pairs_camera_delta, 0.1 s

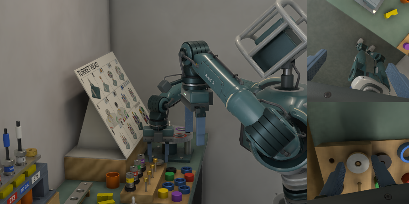R 18 210 1845, 0 97 23, 100 0 0, 48. L 106 82 1287, 2 97 23, -16 -22 96, 110. Base. Camera 1670, -1 -97 -23

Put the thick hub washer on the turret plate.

R: position x=+0 y=+3 z=+1 rotation rx=+0.1 ry=+0.0 rz=+0.0 | L: position x=+0 y=+0 z=+0
